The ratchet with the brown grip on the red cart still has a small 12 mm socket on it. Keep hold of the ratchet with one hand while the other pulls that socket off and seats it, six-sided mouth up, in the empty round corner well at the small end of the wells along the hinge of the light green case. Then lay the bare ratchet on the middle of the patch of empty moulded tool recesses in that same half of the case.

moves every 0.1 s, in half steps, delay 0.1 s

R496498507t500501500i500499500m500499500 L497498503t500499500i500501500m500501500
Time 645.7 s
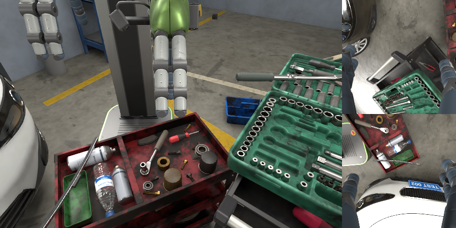C541 R458528335500600500502500400126t500425646i512574647m488574647e425438391 L500548315501588452498548588126t500575645i512426647m488426647e498489413

R491520508496506505500t500509500i500491500m500491500 L507496501498494499500t500491500i500509500m500509500
R482558511492516509500t500512500i500488500m500488500 L521492497494482498500t500488500i500512500m500512500
R474592515488524516500t500511500i500489500m500489500 L533490492491472498500t500489500i500511500m500511500
R480608514480534520500t500510499i500490499m500490499e488644548 L536486489489464498500t500489500i500511500m500511500
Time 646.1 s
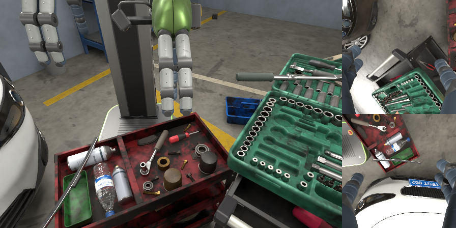C541 R457532335498600499499499400116t500432646i512566647m488566647e425441391 L502547314503587451496549587117t500568646i512434647m488434647e499489413

R497610516469544523500t500511500i500489500m500489500e492670573 L530480487485456502500t500489500i500511500m500511500
R513608522458556524500t500511500i500489500m500489500e500656585 L520478489483450507500t500489500i500511500m500511500
R523600528452562522500t500512500i500488500m500488500e507626586 L514478493485446511500t500489500i500511500m500511500
R531592535452568516500t500511500i500489500m500489500 L507482501485446514500t500489500i500511500m500511500
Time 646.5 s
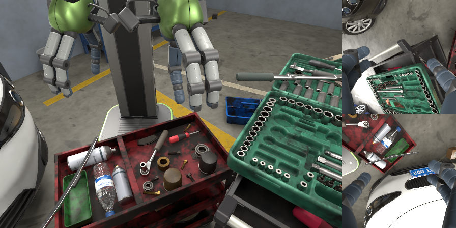C541 R456553337480597484472479406087t500447646i512552647m488552647e424466401 L508545311516583447471556578088t500553646i512448647m488448647e500490414

R533586544452570509500t500511500i500489500m500489500 L499490510488446516500t500489500i500511500m500511500
R534582556455574500500t500511500i500488500m500488500 L489504519493448520500t500489500i500511500m500511500
R535578570458574493500t500512500i500488500m500488500 L477516530499450523500t500489500i500512500m500512500
R535576581462576486500t500512500i500488500m500488500 L465532544506452527500t500488500i500512500m500512500
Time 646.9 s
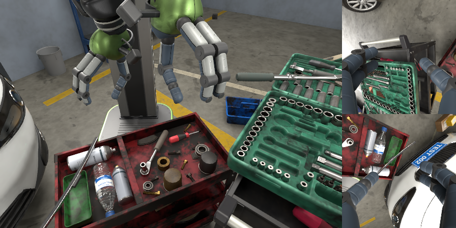C541 R461568344465589471440455434061t500460646i512538647m488538647e425483416 L508544313524582448444555561063t500540646i512461647m488461647e500492417

R538572591469576478500t500503499i500498499m500498499 L452546559513456527500t500488500i500512500m500512500
R542570598474574472500t500512497i500491498m500491498 L442558569518460529500t500487500i500513500m500513500
R544564599479570466500t500502500i500499500m500499500 L433564580523466528500t500497499i500503499m500503499
R545560598485564463500t500512498i500491499m500491499 L429568584526470528500t500488497i500509498m500509498
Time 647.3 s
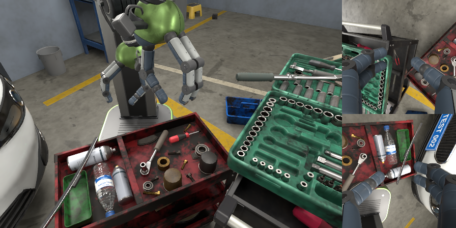C541 R468580359462588471414455475041t500471644i512530646m488530646e421496432 L500552323523589461422541547035t500526646i512475647m488475647e499496422

R543554593490558460500t500500501i500499501m500499501 L427568590529476528500t500495500i500505500m500505500
R543548591494554458500t500506499i500495499m500495499 L429568594530478526500t500489497i500508498m500508498
R542542589497550458500t500496502i500501501m500501501 L429564597531480525500t500501501i500500501m500500501
R543536588500546457500t500497501 L429562600533482523500t500495499i500504499m500504499
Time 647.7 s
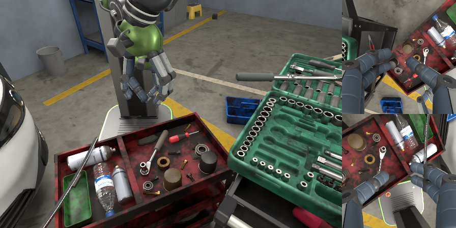C541 R476590374474594477404475509032t500476644i512525646m488525646e416504445 L488564338513597479410520540020t500518644i512481646m488481646e497500428

R544532586504544456500 L430556601533484523500t500503502i500499501m500499501
R538526573504536461500 L444546589528486519500
R523516547504522474500 L463528558519492511500
L482512527
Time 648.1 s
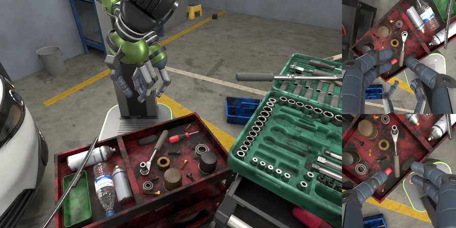C541 R483595387490598482405496530037t500472646i512527647m488527647e410508454 L478573353503600496406504534021t500519645i512481646m488481646e496503435

L493502508503500503500t500501500
hold
hold
R497498503 L500498503
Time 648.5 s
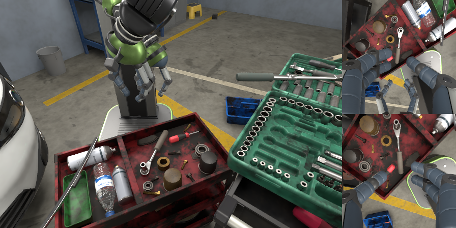C541 R485596389494598483406500534037t500472646i512527647m488527647e409509456 L476574356500600500405500533023t500521646i512481646m488481646e496504435

hold
L499498504
L498498506
hold
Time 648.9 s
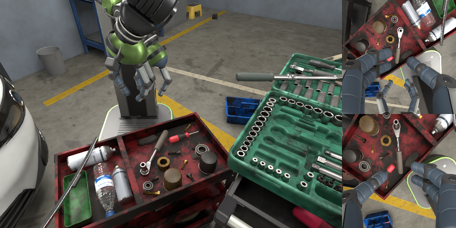C541 R484596389494598483406500534037t500472646i512527647m488527647e409509456 L476574356500600500405500533023t500521646i512481646m488481646e496504436

hold
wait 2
R499502502 L499502502
R499512502e503512497 L499510502e500512497
R499524502e503526497 L499522502e500524497
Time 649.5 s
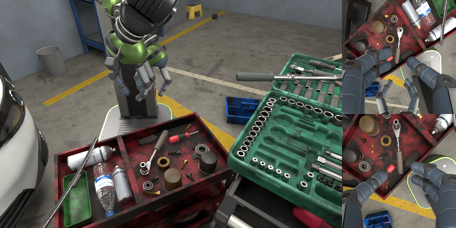C541 R484596389494598483406500534037t500472646i512527647m488527647e409509456 L476574356500600500405500533023t500521646i512481646m488481646e496504436

R499536502e501540498 L499534502e500540497
R499546502e501548498 L499546502e500546497
R499556502e504550495 L499556502e501550496
R499564502e505550494 L499564502e500550494
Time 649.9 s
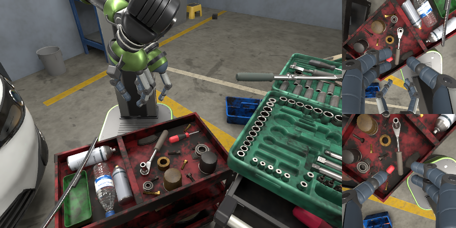C541 R484601389494598483406500534037t500472646i512527647m488527647e409514456 L476580356500600500405500533023t500521646i512481646m488481646e496510436

R499560502e505550494 L500560503e500550494
R499554502e503550497 L500554503e500550497
R499548502500500500500e501552498 L499548502e500550497
R499548502e501552498 L499548502e500552497
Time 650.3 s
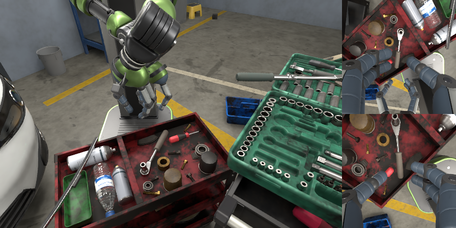C541 R484612389494598483406500534037t500472646i512527647m488527647e410523455 L476590356500600500405500533023t500521646i512481646m488481646e496518436

R499550502e501552498 L499550502e500552497
R499550502e501552498 L499550502e500552497
R499552502e501552498 L499552502e500552497
R499550502e501552498 L499550502e500552497
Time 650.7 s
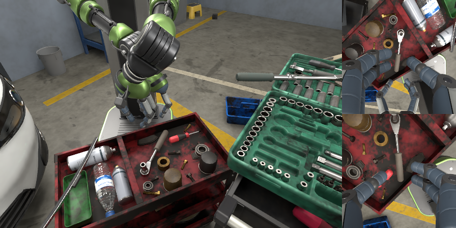C541 R484620389494598484406500534037t500472646i512527647m488527647e410531455 L476599356500600500405500533023t500521646i512481646m488481646e496527436

R499552502e501552498 L499552502e500552497
R500550503e501552498 L499550502e500552497
R500552503e501552498 L499552502e500552497
R499552502e501552498 L499552502e500552497
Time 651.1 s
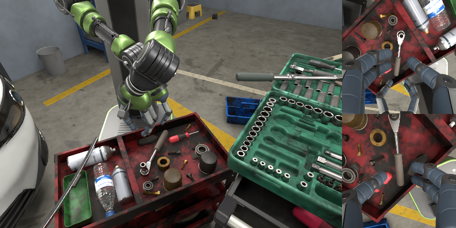C541 R484628389494598484406500534037t500472646i512527647m488527647e410540455 L476607356500600500405500533023t500521646i512481646m488481646e496536436

R499552502e501552498 L499552502e500552497
R499552502e501552498 L499550502e500552497
R499550502e500552500 L499548502e500552497
R499550502e500552500 L499548502e500552497
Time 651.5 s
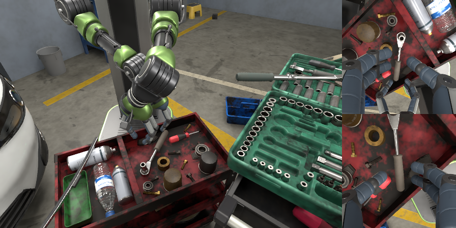C541 R484638389494598484406500534037t500472646i512527647m488527647e410549455 L476617356500600500405500533023t500521646i512481646m488481646e496545436

R499550502e501552498 L499550504e500552497
R499550502e501552498 L499550504e500552497
R499550502e501552498 L500550503e500552497
R499546502e500554500 L499546502e500552497
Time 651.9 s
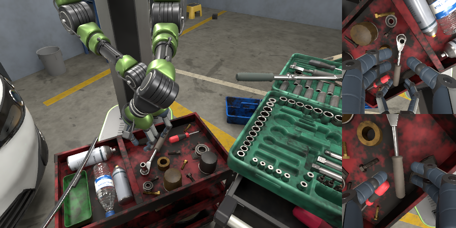C541 R484647389494598484406500534037t500472646i512527647m488527647e410558455 L476625356500600500405500533023t500521646i512481646m488481646e496554436

R499538502e496554502 L499538502e500552500
R499526502e496540502 L499526502e500540500
Re499524502 L499514502
hold
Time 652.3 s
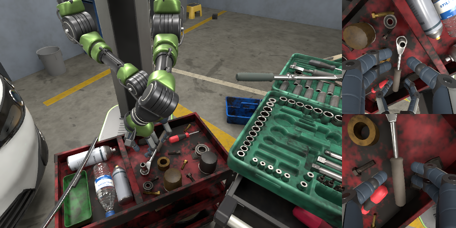C541 R484654389494598484406500534037t500472646i512527647m488527647e409567456 L476632356500600500405500533023t500521646i512481646m488481646e496563436

hold
hold
R503520503 L502518501
R506540502 L503534500
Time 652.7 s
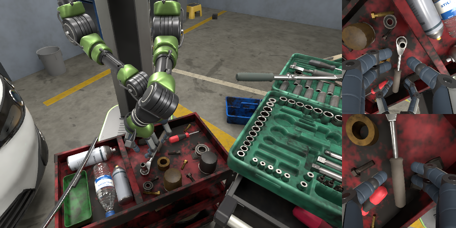C541 R484655389494598484406500534037t500472646i512527647m488527647e409568456 L476633356500600500405500533023t500521646i512481646m488481646e496564436

R506550502 L504542501
R503544500 L504538501
R500534500 L504532501
R499526502 L503526500
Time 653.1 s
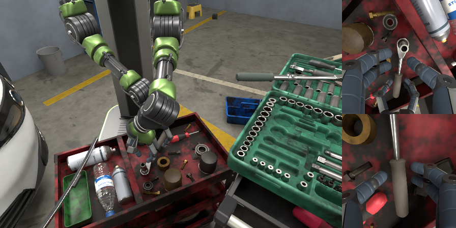C541 R485662389494598484406500534037t500472646i512527647m488527647e413566453 L477640356500600500405500533023t500521646i512481646m488481646e496563435

R499516502
hold
hold
hold
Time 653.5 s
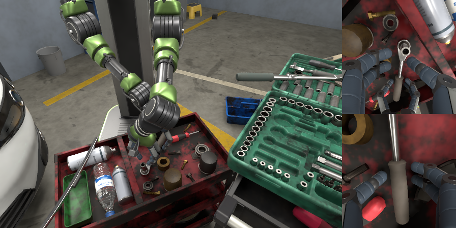C541 R485665389494598484406500534037t500472646i512527647m488527647e415565452 L477643356500600500405500533023t500521646i512481646m488481646e496562433

hold
hold
L499500502
R499498504 L497500500
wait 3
Rt500504500i500495500m500495500
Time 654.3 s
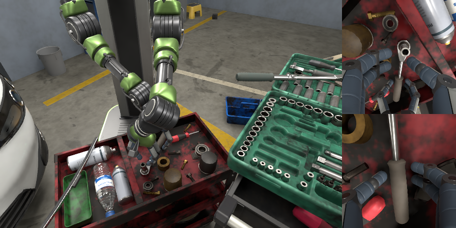C541 R485665390494598484406500534037t500472646i512527647m488527647e414566452 L477643356500600500405500533023t500521646i512481646m488481646e496562433

Rt500505500
Rt500505500i500494500m500494500
Rt500505500i500494500m500494500
Rt500505500i500494500m500494500
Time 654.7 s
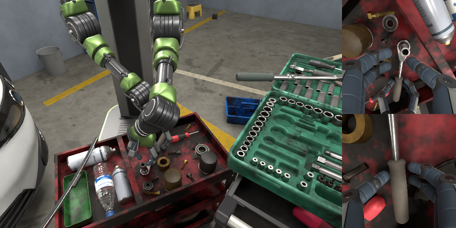C541 R485665390494598484406500534028t500477646i512522647m488522647e414566452 L477643356500600500405500533023t500521646i512481646m488481646e496562433

Rt500501500i500494500m500494500
Rt500499500i500494500m500494500
Rt500507498i500496498m500496498
Rt500518493i500489495m500489495
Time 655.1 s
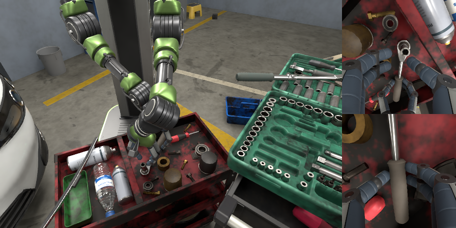C541 R485665390494598484406500534023t500477646i512518647m488518647e414566452 L477643356500600500405500533023t500521646i512481646m488481646e496562433

Rt500528488i500482492m500482492
Rt500528486i500480491m500480491
Rt500527487
hold
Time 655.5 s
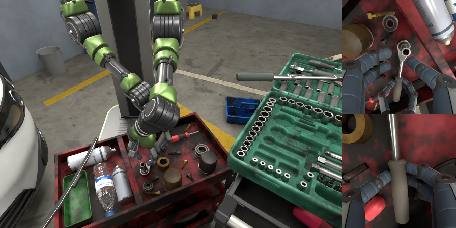C541 R485665390494598484406500534019t500481645i512517646m488517646e415566452 L477643356500600500405500533023t500521646i512481646m488481646e496562433

Ri500479491
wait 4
R499496502
hold
hold
hold
L499512502
L497524500
L497528500
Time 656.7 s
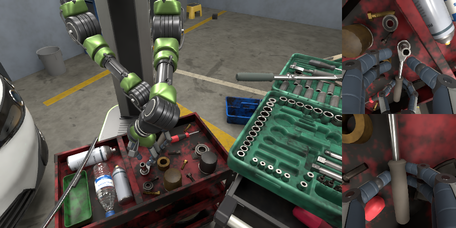C541 R485665390494598484406500534019t500481645i512517646m488517646e414566452 L477643356500600500405500533023t500521646i512481646m488481646e496562433

L497524500
L499518502
L499514502
L499510502
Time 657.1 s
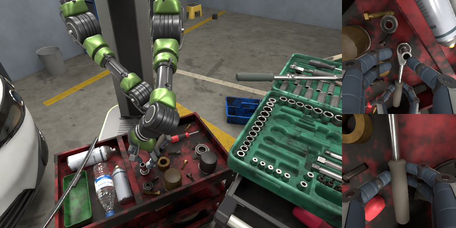C541 R485665390494598484406500534019t500481645i512517646m488517646e414566452 L477647356500600500405500533023t500521646i512481646m488481646e496561431

hold
L499500502
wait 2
L500500503
L500504503
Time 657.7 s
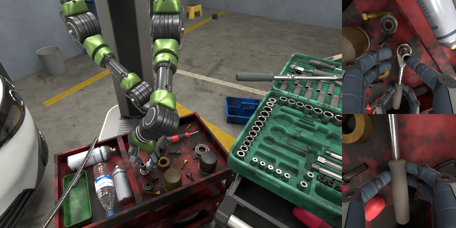C541 R485665390494598484406500534019t500481645i512517646m488517646e414566452 L476649356500600500405500533023t500521646i512481646m488481646e496560430

hold
hold
hold
L485502508
L475506513
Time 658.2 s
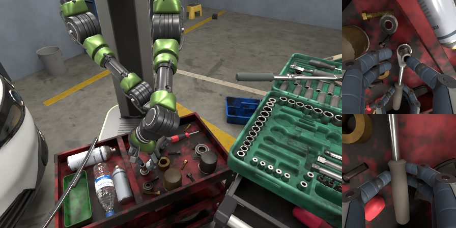C541 R485665390494598484406500534019t500481645i512517646m488517646e414566452 L477650356500600500405500533023t500521646i512481646m488481646e496560430

Rt500525489m500479491 L475512513
L485516508
L495516503
L499514502
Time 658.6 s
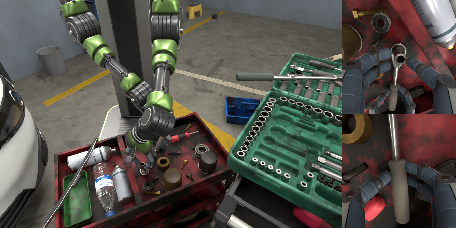C541 R485665390494598484406500534019t500481645i512517646m488517646e414566452 L474651357500600500405500533023t500521646i512481646m488481646e494561431

hold
hold
hold
L499498502
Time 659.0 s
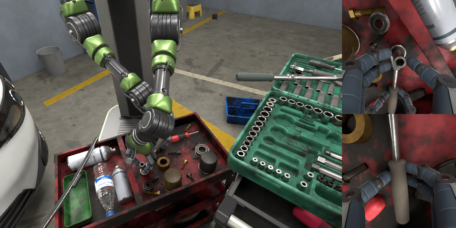C541 R485665390494598484406500534019t500481645i512517646m488517646e414566452 L473654357500600500405500533023t500521646i512481646m488481646e494560429

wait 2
R499502502 Lt500495500i500504500m500504500
R499508502
R499508502 Lt500495500i500504500m500504500
Lt500501500i500505500m500505500
Lt500501500
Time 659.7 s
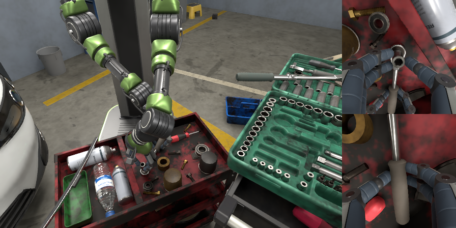C541 R485666390494598483406500534019t500481645i512517646m488517646e415565451 L473654358500600500405500533017t500517646i512483646m488483646e494560429

Li500505500m500505500
Li500505500m500505500
Li500505500m500502500
Lt500493498i500503499m500503499
Lt500482493i500510495m500510495
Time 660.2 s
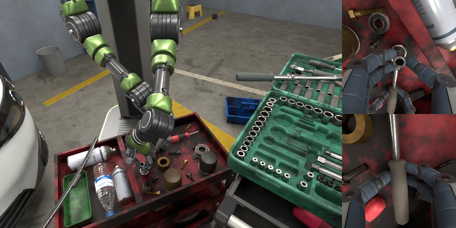C541 R485666390494598483406500534019t500481645i512517646m488517646e415565451 L473654358500600500405500533013t500519646i512489647m488488647e494560429

L499498502t500474487i500517491m500518491
L500494500t500474486i500520490m500520490
L500492500t500475487i500521490m500521490
L500488500
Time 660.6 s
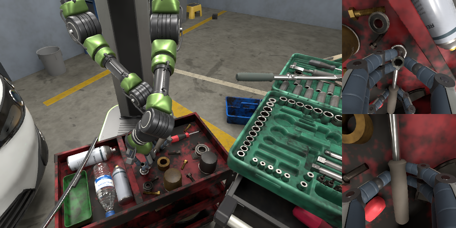C541 R485666389494598483406500534019t500481645i512517646m488517646e415565451 L473654358500600500405500533009t500514644i512489646m488489646e494560429

L498486499
L497486500
L499488502
L499490504501500498500
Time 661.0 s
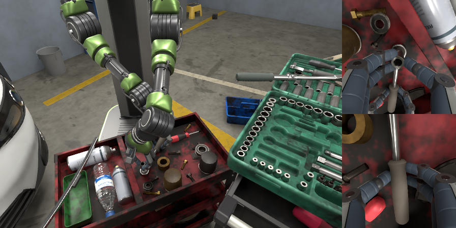C541 R485666389494598483406500534019t500481645i512517646m488517646e415565451 L473652357500600500405500533008t500514644i512489646m488489646e494560430

L500488503
L500486500
L500482500
R497504503 L500476500
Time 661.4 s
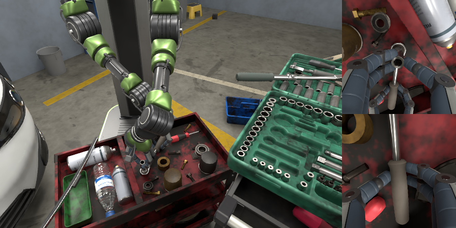C541 R485666389494598483406500534019t500481645i512517646m488517646e415565451 L473650358500600500405500533008t500514644i512489646m488489646e494561431

R497502503 L499464502
R497500503 L499450502
L499452502
L500468503
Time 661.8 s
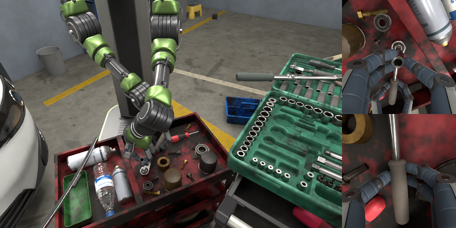C541 R485666389494598483406500534019t500481645i512517646m488517646e415565452 L473646357500600500405500533008t500514644i512489646m488489646e494562434

hold
L499494502
Lt500477489i500521489m500522489
hold
hold
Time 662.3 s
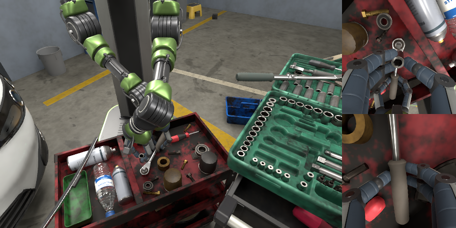C541 R485665390494598483406500534019t500481645i512517646m488517646e415565452 L473641357500600500405500533008t500514644i512489646m488489646e495563435

hold
L503458503500484500500t500481491i500518491m500518491
L507418504500468500500t500483493i500516493m500516493
L516390509500456500500t500485494i500514493m500514493
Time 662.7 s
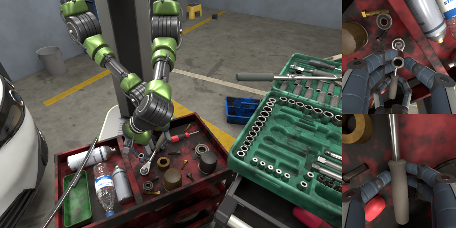C541 R485666390494598483406500534019t500481645i512517646m488517646e415565452 L473640357500600500405500531009t500514644i512489646m488489646e495563436

L524384513500452500500t500487495i500514494m500514494
L532386515500450500500t500487495i500513494m500513494
L539390516500450500500t500488496i500512495m500512495
L550396519500452500500
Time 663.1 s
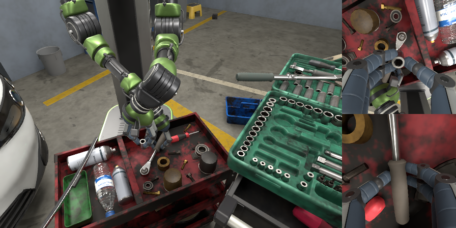C541 R485665390494598483406500534019t500481645i512517646m488517646e415565452 L476624359500600500400500508009t500515645i512489646m488489646e496567444

L557400520500452500500t500488496i500511495
L565404522500452500500m500511495
L570408524501452498500t500488496
L577414524501452498500
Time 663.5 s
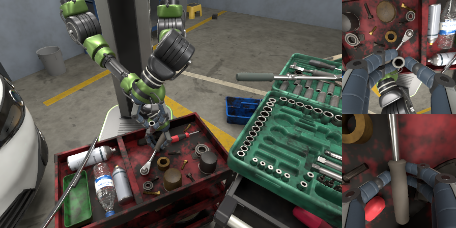C541 R485665390494598483406500534019t500481645i512517646m488517646e415565452 L486604362500600500403500476010t500516645i512489646m488489646e499569450

L581418526501452498500i500510496
L587422525500452500500m500510496
L590428525500450500500
L595434525500450500500
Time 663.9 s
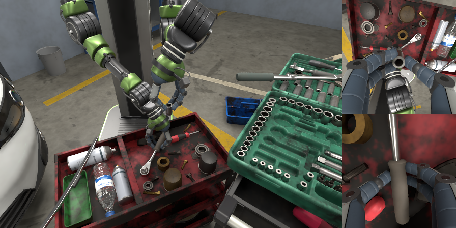C541 R485666390494598483406500534019t500481645i512517646m488517646e415565452 L500590366500600500413500450010t500516645i512489646m488489646e501569452

L598440524501452498500
L601444521500452497500
L602448520500452497500
Ri500478490 L603454518500452497500
